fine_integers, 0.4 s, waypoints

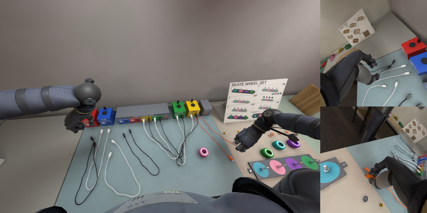R 276 -480 77, -5 -3 -100, -44 90 -1, 6, tips 14 35 124, 24 56 126, 6 56 125, -10 41 58, -22 41 52. L 419 300 244, 5 1 -100, 17 -99 0, 24, tips 15 -27 124, 23 -66 125, 6 -67 125, -10 -40 66, -21 -39 60. Base. Head -7 50. Camera 126 -10 681, 64 -8 -76, -12 -99 0
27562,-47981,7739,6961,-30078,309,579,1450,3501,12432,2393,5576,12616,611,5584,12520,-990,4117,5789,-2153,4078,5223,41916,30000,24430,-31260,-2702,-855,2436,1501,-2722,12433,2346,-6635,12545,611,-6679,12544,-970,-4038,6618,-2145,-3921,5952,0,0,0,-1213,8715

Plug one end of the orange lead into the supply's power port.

29690,-47072,10336,12611,-27983,446,0,1650,5252,11831,2194,4529,12218,544,4780,12112,-990,4204,5614,-2132,4112,5120,41964,29996,24406,-31263,-2702,-846,2456,1511,-2702,12436,2394,-6653,12536,634,-6661,12537,-1022,-4040,6622,-2107,-3846,5958,4,0,2,-1209,8715
